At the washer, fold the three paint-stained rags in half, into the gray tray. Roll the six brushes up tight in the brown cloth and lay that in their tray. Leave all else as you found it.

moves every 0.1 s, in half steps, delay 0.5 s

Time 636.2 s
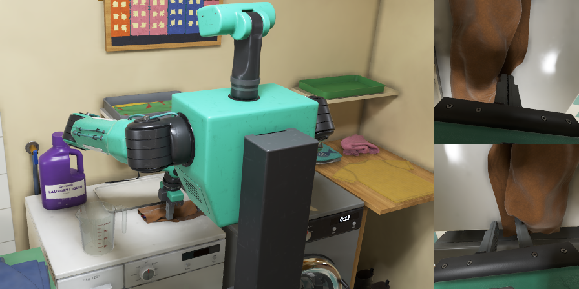C522 R499746681499600502439498579030e589669685 L467745663494600504550507414000e406642613

L497500503
L498498501
hold
hold
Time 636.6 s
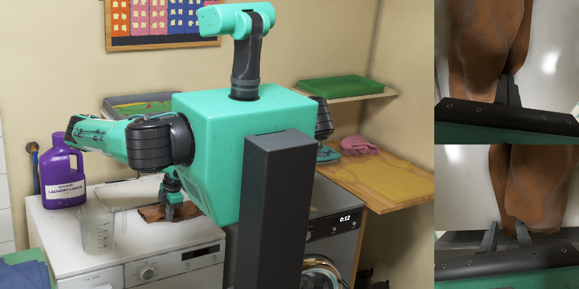C522 R499746681499600502439498579030e589669685 L467746663494600504550507414000e407644613

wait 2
L499500498
hold
L499500498
L499500498
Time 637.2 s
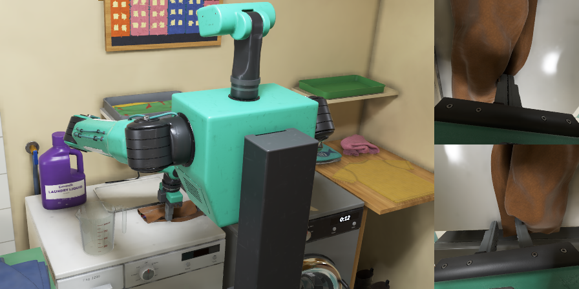C522 R499746681499600502439498579030e589669685 L466746665494600504550507414000e407644613

hold
L499500498
hold
L501502497
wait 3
L499498496500500500506
hold
